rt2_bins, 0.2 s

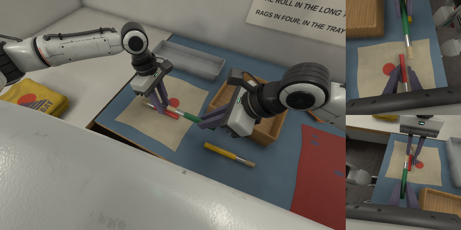R 384 24 98, 5 50 -86, 99 -11 0, 17. L 426 182 37, -3 -26 -97, -99 10 0, 30. Base. Head 22 58. Camera 134 26 509, 49 20 -85, 37 -93 0

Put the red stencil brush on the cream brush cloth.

0 128 140 123 128 128 128 227 128 132 138 128 128 128 188 128 128 128 128 128
